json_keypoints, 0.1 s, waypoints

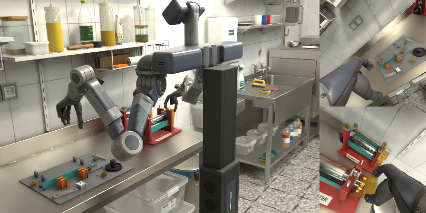R 584 -518 149, 2 18 -98, 100 5 3, 53, tips 16 13 124, 24 80 126, 7 81 125, -10 42 56, -22 41 51. L 285 461 361, -1 0 -100, -100 0 1, 78, tips 15 0 124, 23 -93 126, 6 -93 125, -10 -40 66, -22 -39 60. Base. Camera -834 1202 768, 64 -72 -26, -75 -66 -3
{"right": {"points": [582.1, -539.6, 267.1, 547.8, -519.4, 148.2, 620.3, -515.6, 150.1], "thumb": [15.6, 13.0, 124.4], "index": [23.5, 80.3, 125.7], "middle": [6.6, 80.9, 125.2], "ring": [-10.3, 41.8, 56.1], "little": [-21.8, 41.2, 50.9]}, "left": {"points": [285.5, 461.8, 481.0, 235.9, 461.4, 361.2, 333.8, 461.0, 360.7], "thumb": [14.9, 0.0, 124.5], "index": [23.4, -93.0, 125.7], "middle": [6.1, -92.8, 125.4], "ring": [-10.0, -40.3, 65.9], "little": [-21.7, -38.6, 59.7]}, "base": [0.0, 0.0, 0.000]}

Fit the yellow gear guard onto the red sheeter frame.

{"right": {"points": [589.4, -536.0, 266.4, 559.0, -520.6, 147.7, 617.3, -517.1, 147.6], "thumb": [16.2, 34.6, 121.4], "index": [22.5, 68.8, 124.5], "middle": [6.4, 69.3, 123.0], "ring": [-10.0, 41.6, 56.2], "little": [-21.2, 40.8, 51.3]}, "left": {"points": [286.1, 460.8, 481.0, 235.8, 461.3, 361.4, 334.4, 460.8, 360.6], "thumb": [15.0, 0.5, 124.4], "index": [24.1, -93.9, 125.6], "middle": [7.0, -93.2, 125.3], "ring": [-10.0, -40.0, 65.2], "little": [-21.5, -38.6, 59.7]}, "base": [0.0, -0.7, 0.000]}
